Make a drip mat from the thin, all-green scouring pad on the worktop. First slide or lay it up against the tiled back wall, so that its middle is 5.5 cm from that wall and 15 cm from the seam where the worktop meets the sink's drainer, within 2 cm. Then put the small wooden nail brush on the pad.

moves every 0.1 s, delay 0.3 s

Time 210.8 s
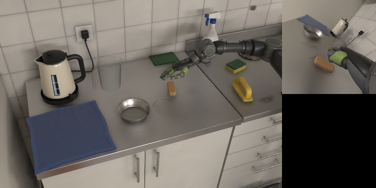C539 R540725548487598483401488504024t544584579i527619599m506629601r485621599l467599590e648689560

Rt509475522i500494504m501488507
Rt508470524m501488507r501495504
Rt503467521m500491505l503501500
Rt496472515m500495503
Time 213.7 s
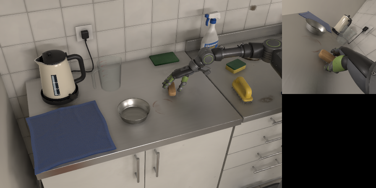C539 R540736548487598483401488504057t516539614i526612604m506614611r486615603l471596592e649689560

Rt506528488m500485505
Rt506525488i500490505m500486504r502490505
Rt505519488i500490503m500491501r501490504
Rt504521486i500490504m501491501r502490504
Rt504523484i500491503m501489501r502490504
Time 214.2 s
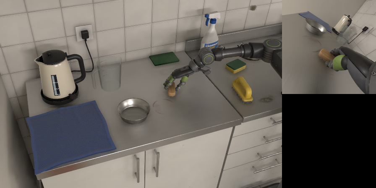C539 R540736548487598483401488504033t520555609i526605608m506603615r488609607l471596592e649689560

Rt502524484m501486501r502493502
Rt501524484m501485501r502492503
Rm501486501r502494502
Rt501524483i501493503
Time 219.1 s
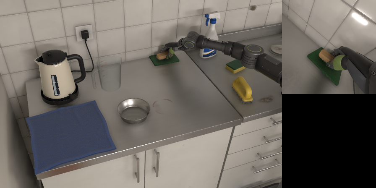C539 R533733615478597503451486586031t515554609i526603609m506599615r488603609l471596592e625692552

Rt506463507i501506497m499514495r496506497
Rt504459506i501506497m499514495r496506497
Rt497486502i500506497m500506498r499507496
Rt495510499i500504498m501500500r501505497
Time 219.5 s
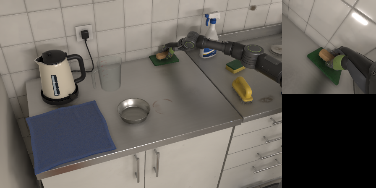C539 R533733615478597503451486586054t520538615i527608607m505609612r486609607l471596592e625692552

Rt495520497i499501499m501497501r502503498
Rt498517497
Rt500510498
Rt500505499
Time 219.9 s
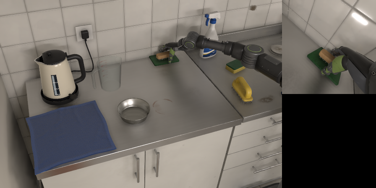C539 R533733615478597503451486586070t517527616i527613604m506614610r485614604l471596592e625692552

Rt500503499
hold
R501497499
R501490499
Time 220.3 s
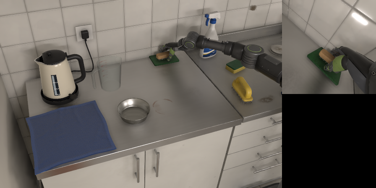C539 R533733615478597503451486586055t516541613i526612604m506613611r486615603l471596592e625692552

R502481498
R504469494
R508461489
R515460479
R521466470t500501500
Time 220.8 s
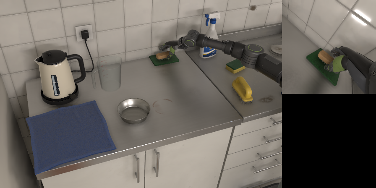C539 R533728615478598503451486586054t516542613i526612604m506613611r486615603l471596592e626691553

R524476464
R524486463
R519493469
R514497477t500499500
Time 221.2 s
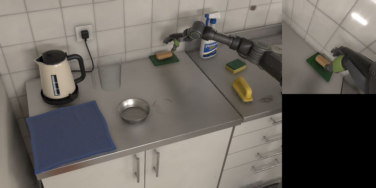C539 R539715607478597504452486586054t516542613i526612604m506613611r486615603l471596592e635690556

R507499487
hold
R500500498t500501500
Rt500501500
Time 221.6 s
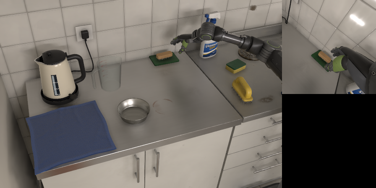C539 R547710594477597504452485586054t516542613i526612604m506613611r486615603l471596592e647690559

hold
Rt500499500
Rt500499500
hold
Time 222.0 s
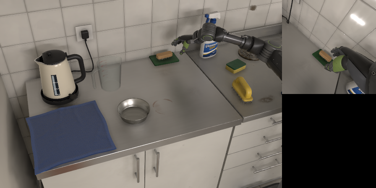C539 R547711594478597503451486586054t516542613i526612604m506613611r486615603l471596592e646690559

hold
Rt500501500
hold
hold
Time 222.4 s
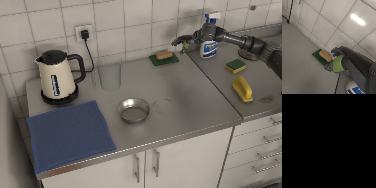C539 R547711594478597503451486586054t516541613i526612604m506613611r486615603l471596592e646690559

Rt500499500
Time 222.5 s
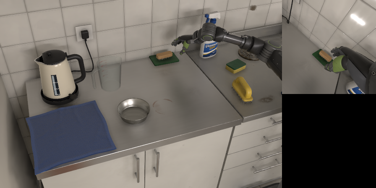C539 R547711594478597503451486586054t516541613i526612604m506613611r486615603l471596592e646690559

Rt500499500
hold
Rt500501500
Rt500501500
hold
Rt500499500
Rt500499500
hold
hold
Rt500501500
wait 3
Rt500499500
hold
hold
Rt501500500
Rt500501500
hold
hold
Rt500499500
done
